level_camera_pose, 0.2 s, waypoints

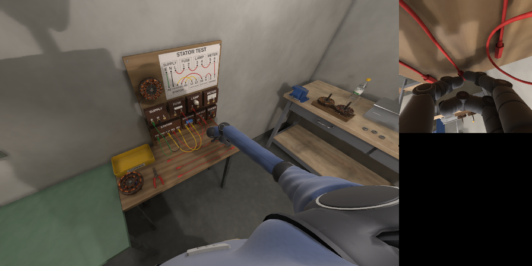R 239 899 800, 60 71 38, -25 -29 92, 0, tips 0 -16 172, 15 5 172, -15 -25 120. Base. Head -20 45. Camera 931, 0 72 70, 100 0 0
R560725450560571538475471592000t500500500i500500500m500500500 B500500500 E500500

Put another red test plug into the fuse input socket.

R560723450560571538475471592001t500513493i500483490
